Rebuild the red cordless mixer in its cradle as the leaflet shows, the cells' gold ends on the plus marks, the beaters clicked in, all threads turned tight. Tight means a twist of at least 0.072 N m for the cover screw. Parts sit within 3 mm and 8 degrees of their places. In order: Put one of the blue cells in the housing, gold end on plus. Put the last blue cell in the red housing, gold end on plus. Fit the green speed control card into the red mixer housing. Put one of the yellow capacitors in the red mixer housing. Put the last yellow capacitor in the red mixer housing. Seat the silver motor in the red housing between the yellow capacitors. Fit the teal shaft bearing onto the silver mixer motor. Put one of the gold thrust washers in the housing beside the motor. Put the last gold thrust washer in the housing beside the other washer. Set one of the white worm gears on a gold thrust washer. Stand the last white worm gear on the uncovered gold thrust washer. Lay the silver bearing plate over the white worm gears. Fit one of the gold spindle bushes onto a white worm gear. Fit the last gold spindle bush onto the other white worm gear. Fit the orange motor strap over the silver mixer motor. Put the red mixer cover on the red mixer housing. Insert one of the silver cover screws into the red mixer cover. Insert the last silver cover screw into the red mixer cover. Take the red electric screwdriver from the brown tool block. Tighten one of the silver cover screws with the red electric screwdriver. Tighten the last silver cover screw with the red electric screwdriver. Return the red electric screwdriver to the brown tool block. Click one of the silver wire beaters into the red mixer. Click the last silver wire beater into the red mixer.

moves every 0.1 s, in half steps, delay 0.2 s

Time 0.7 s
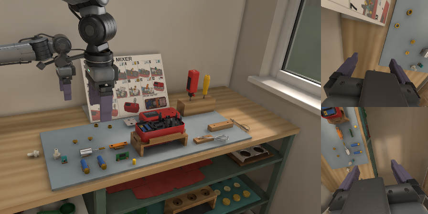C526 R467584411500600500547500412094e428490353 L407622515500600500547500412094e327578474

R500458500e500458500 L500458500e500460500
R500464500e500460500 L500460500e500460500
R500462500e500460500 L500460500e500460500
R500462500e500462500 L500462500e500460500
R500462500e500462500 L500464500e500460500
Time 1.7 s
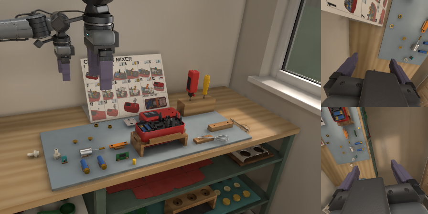C526 R467565411500600500547500412094e428472353 L407604515500600500547500412094e327558474

hold
hold
R498504498500498500500
R491522491498490500500
R476548478496478502500e506528484
R457574464496464504500e507544467
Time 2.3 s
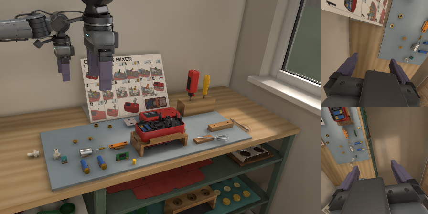C526 R467566410500600500548500412094e428472352 L407604515500600500547500412094e327558474

R441594450494450503500e506552456
R422608440494440503500e505560446
R404610434497432506500e499570434
R389608429499426506500e493574429
R377596425499422506500e485570426
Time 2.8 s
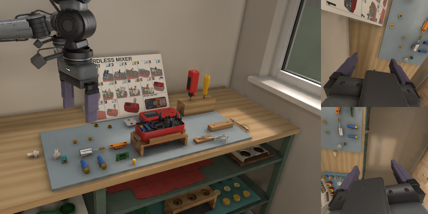C526 R451590398498600494581498442094e430488339 L407603515500600500547500412094e327558474

R370580429503422506500e477568423
R370562433506426505500e470562419
R377542440508432503500e466550422
R387524449508438501500e465540430
R404510456506448499500e468530441
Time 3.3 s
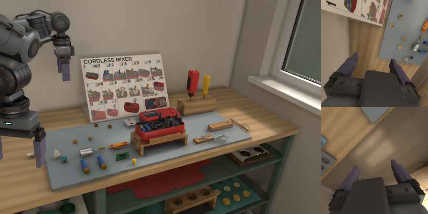C526 R416612379498600495599502511094e423505318 L407603515500600500547500412094e327558474

R421502464506458499500e471520453
R444498474504470500500e477512464
R465498485502482500500
R484498494502492500500
hold
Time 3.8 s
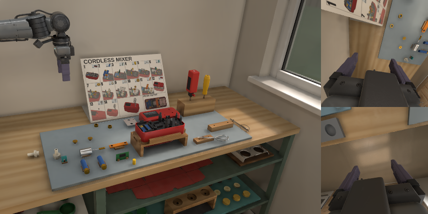C526 R394614369500600500587500549094e416510306 L407604515500600500547500412094e327558474

hold
R500500500
hold
B501498501
B503494505
B506488509
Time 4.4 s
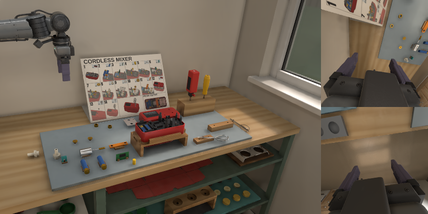C526 R393614368500600500586500551094e416510305 L407604515500600500547500412094e327558474

B509481514
B513475519
B516470523
B519465526
B521460530
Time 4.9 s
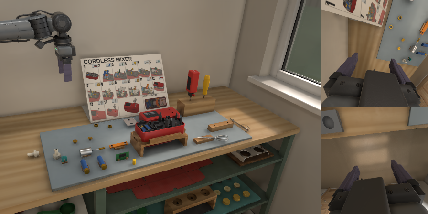C526 R403614367500600500583500555094e432510305 L410604514500600500551500414094e333558468

B523455534
B526451537
B528447540
B530445543
B532442545
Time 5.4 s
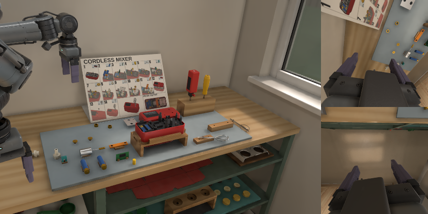C526 R429614364500600500576500566094e467510307 L417604512500600500562500421094e347558456

B533440546
B533438547
R500500500 B534438548
B534438548
B534438547
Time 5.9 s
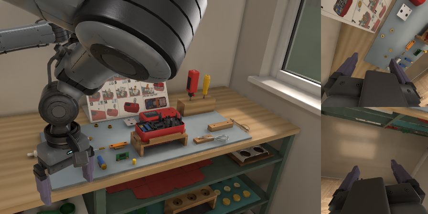C526 R465614367500600500563500578094e513510318 L427604510500600500575500434094e368558442

B533439547
B533440546
B532442544
B530444543
B528448540
